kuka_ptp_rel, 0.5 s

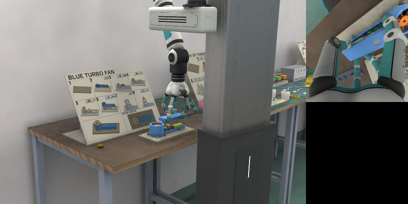R joints 4 73 135 -1 -28 -13, 253 -11 77, 0 1 -100, 98 18 0, 39, tips 0 -29 146, 89 -29 145, 16 24 145, -15 21 146, -100 -32 140. Torso joints 969. Base. Camera -951 1024 518, 78 -58 -24, -60 -80 1

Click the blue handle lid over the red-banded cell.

PTP_REL {A1 0.29, A2 1.61, A3 -1.32, A4 -0.01, A5 -0.29, A6 -0.28}
GRIP(24.9)
SET_ring({ring_x -1.0, ring_y -0.1, ring_z 0.0})
